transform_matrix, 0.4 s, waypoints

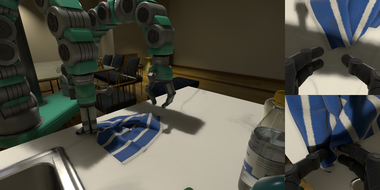R 441 -288 941, 0 0 -100, 47 -88 0, 16, tips 0 -17 145, 12 16 146, -12 16 146. L 657 -142 975, 0 0 -100, -92 39 0, 29, tips 0 24 145, 12 -22 147, -12 -22 147. Camera 693 -691 1211, -17 92 -35, 98 18 -2
right matrix: 0.885 0.466 0.001 0.441 0.466 -0.885 -0.001 -0.288 0.001 0.001 -1.000 0.941; gripper: 0.016; thumb: 0.000 -0.017 0.145; index: 0.012 0.016 0.146; middle: -0.012 0.016 0.146
left matrix: -0.389 -0.921 0.001 0.657 -0.921 0.389 -0.002 -0.142 0.001 -0.002 -1.000 0.975; gripper: 0.029; thumb: 0.000 0.024 0.145; index: 0.012 -0.022 0.147; middle: -0.012 -0.022 0.147

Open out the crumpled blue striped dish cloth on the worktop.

right matrix: 0.877 0.481 0.001 0.448 0.481 -0.877 -0.001 -0.293 0.000 0.001 -1.000 0.974; gripper: 0.030; thumb: 0.000 -0.023 0.146; index: 0.012 0.023 0.147; middle: -0.012 0.022 0.147
left matrix: -0.044 -0.999 0.004 0.647 -0.999 0.044 -0.002 -0.148 0.002 -0.004 -1.000 0.962
